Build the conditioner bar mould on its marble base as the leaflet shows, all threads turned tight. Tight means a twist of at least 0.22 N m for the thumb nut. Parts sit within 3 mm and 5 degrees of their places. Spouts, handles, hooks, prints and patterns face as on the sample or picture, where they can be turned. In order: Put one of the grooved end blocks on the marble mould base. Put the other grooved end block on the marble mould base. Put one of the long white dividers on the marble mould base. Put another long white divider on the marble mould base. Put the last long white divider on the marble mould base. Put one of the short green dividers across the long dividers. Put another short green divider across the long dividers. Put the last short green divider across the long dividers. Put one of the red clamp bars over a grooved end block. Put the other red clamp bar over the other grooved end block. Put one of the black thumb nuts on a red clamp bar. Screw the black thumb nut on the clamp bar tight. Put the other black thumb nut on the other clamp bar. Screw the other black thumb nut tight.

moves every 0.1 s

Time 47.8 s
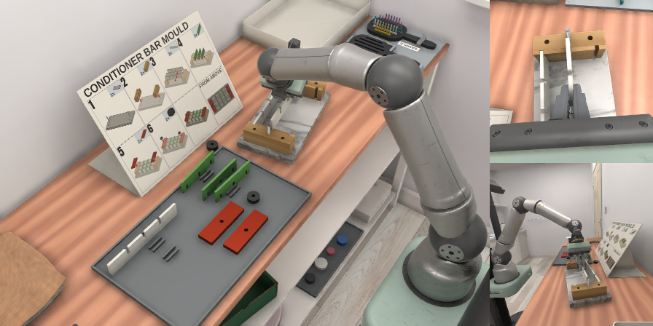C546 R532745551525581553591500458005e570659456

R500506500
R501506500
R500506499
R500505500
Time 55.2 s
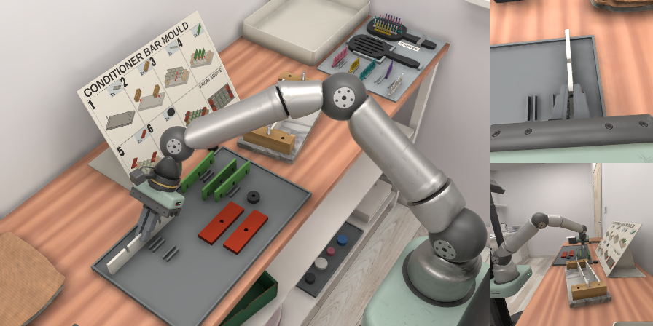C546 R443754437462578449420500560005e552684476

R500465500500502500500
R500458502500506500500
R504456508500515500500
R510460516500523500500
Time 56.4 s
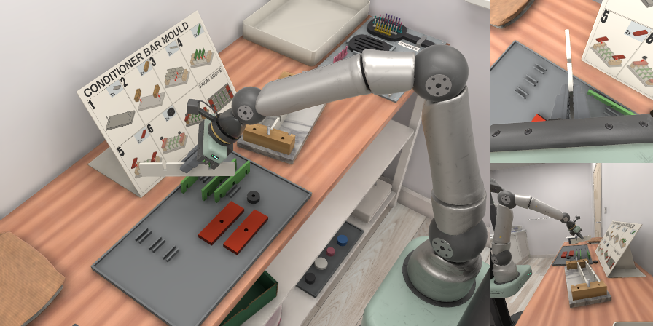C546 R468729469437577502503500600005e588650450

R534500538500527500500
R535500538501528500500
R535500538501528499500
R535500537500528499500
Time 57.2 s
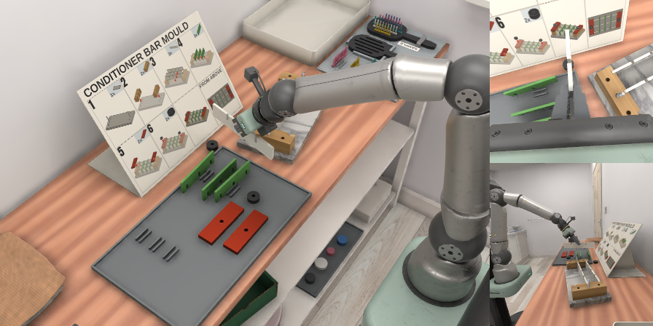C546 R500729503460577549577501563005e598646438

R537500536500528499500
R537500536500528499500
R537500535501528500500
R538500535501528500500
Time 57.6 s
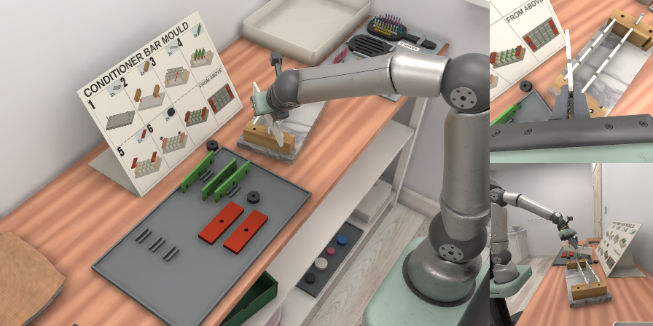C546 R516729519484577561597500526005e596646439

R538500534500528500500
R538500534500528500500
R537502533500527499500
R534505530500526500500
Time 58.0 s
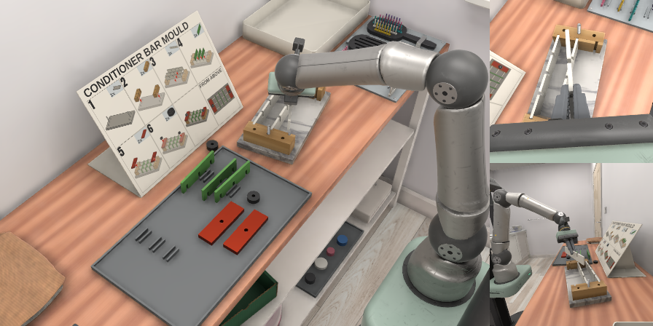C546 R533729534511578562599500483005e591648444

R527514522500523500500
R517522514500517500500
R507524506500509500500
R503519501
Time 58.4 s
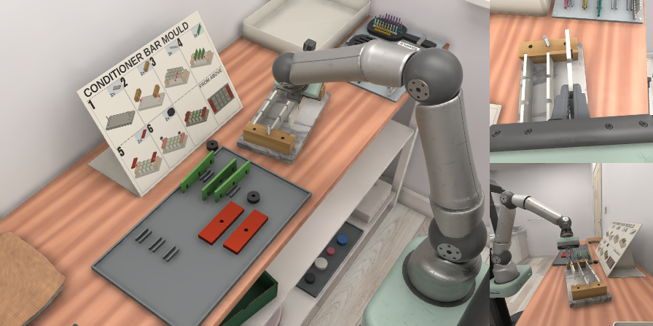C546 R541736541526578557591500459005e584652450

R500511499
hold
hold
hold
R500500500
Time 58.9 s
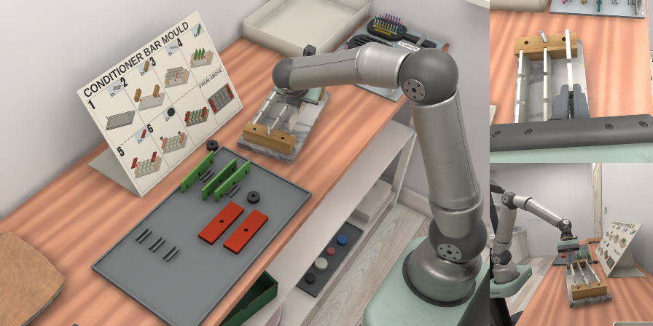C546 R542740541526578557591500458005e583652451

R500501501500500499500
R501503501
R500504500
R500504499
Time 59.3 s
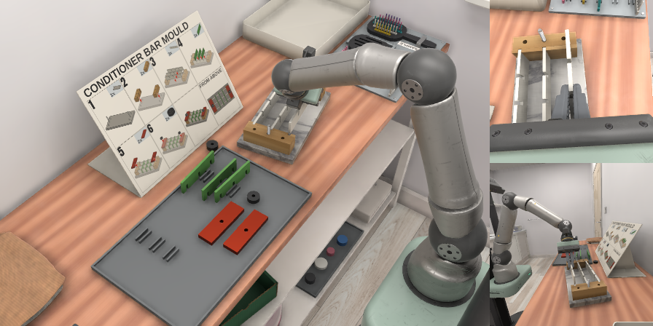C546 R542741541527577557591499458005e582652451

R500505500
R500505500
R500506500
R500506500
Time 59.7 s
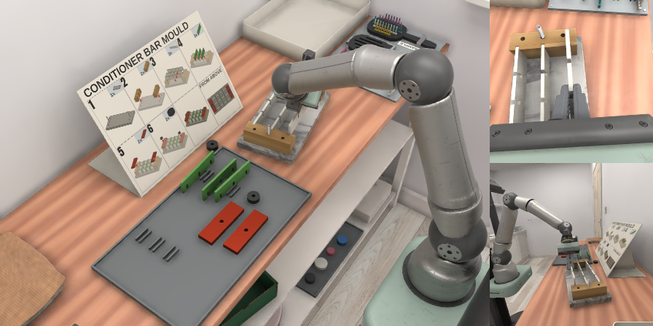C546 R542744541527577557591499458005e581653452

R500506500
R500505500
R500505500
R500505500
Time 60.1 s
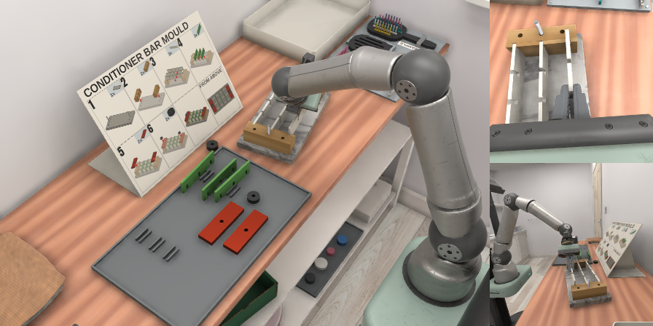C546 R542746541527577557591499458005e580653452

R500505500
R500506500
R500506500
R500505500
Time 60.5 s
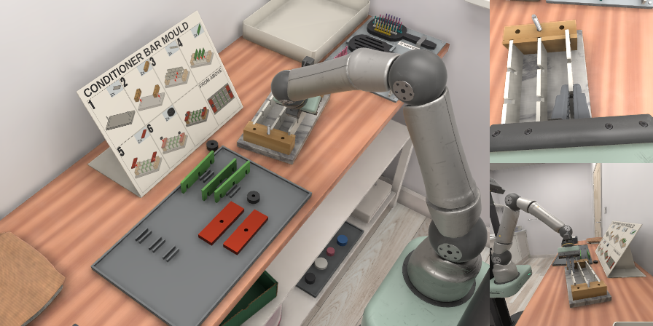C546 R542749541527577557591499458005e579654453

R500505500
R500506500e500501504
R500506500
R500505500
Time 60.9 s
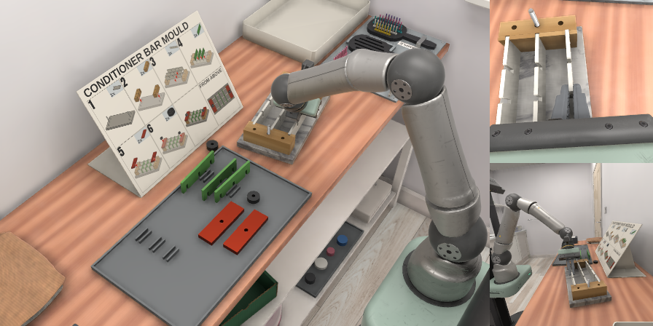C546 R542752541527577557591499458005e578655454

R500503500
hold
hold
R500500500500500500511
hold
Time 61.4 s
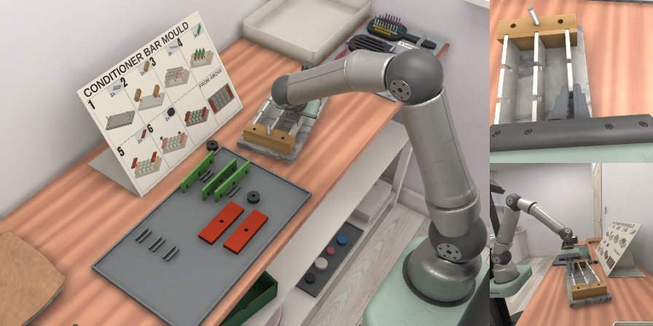C546 R542752541527577557591499458005e578655454

hold
hold
hold
hold
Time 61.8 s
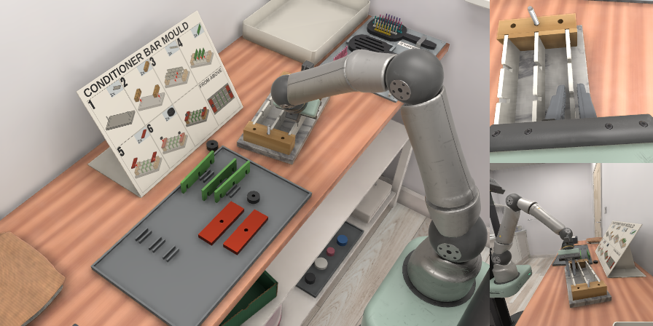C546 R542752541527577557591499458016e578655454

R500488500
R500476500500499500500
R498471500500492500500
R495472499500485500500
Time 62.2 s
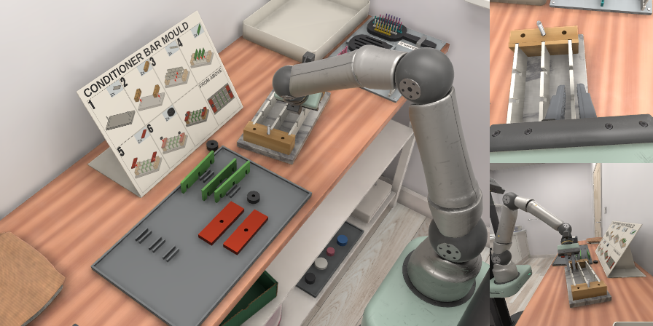C546 R541744541524577559593499463016e582652452

R492473495500478500500
R487477490500474500500
R484484486500473500500
R480491482500472500500
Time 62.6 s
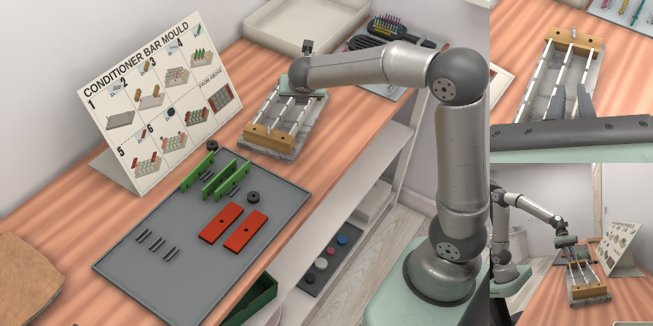C546 R536734537501577563600499499016e594647445

R478496480500472500500
R478499479499473501500
R478501478499473501500
R478501477500472500500
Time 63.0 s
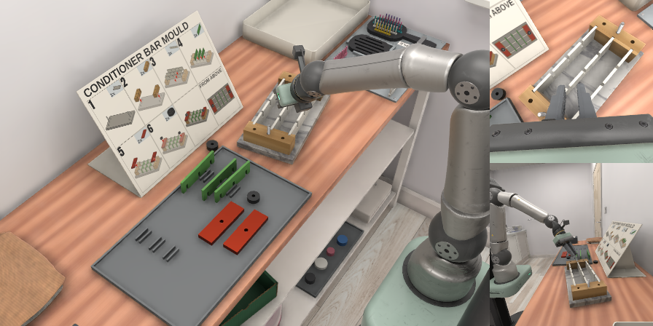C546 R526733528474578558591500540016e601646440

R480501478500473500500
R480500479500474500500
R481500479500475499500
R482501479500476499500
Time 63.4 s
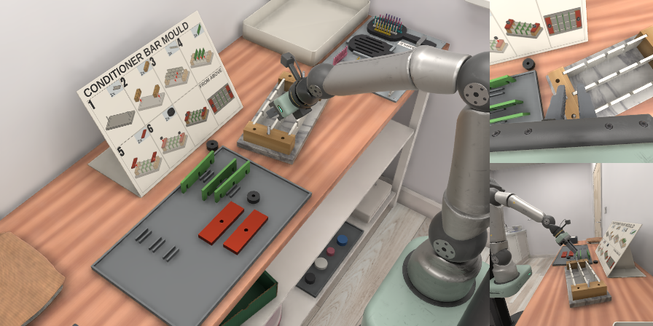C546 R519733519456578546572500569016e604645439

R482501479499475500500
R481502477499474500500
R480501475500472500500
R480500474500471500500
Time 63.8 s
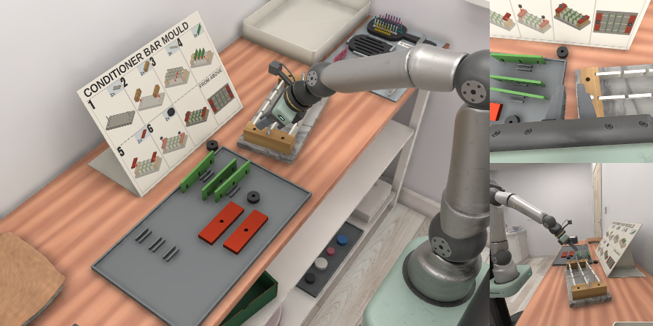C546 R511734509443578526541500591016e603646441

R481500475500472500500e496503515
R481501475500472500500
R483501476500472500500
R482503474500472500500
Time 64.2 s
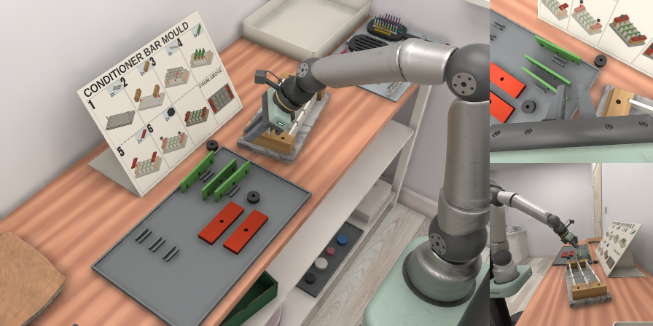C546 R501734497438579496494500600016e600647448

R484505476500472500500
R485507476500472500500
R485510477499473500500
R487513478499473500500
